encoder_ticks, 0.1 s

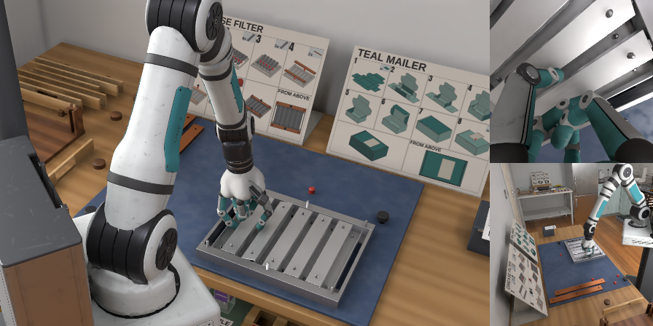R joints -38 27 124 -19 30 -69, 416 231 841, 9 -13 -99, -54 82 -16, 41, tips 0 -30 148, -20 7 92, 15 23 148, -14 24 148, 14 4 119. Torso joints 663. Base. Camera -183 -720 1833, 42 69 -59, 87 -50 4
1613,2357,3462,1837,2395,1264,41,0,-30,148,-20,7,92,15,23,148,-14,24,148,14,4,119,663,0,0,2048

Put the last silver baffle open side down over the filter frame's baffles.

1613,2357,3462,1837,2395,1263,37,0,-30,150,-20,7,93,15,19,146,-14,21,148,16,5,117,663,0,0,2048
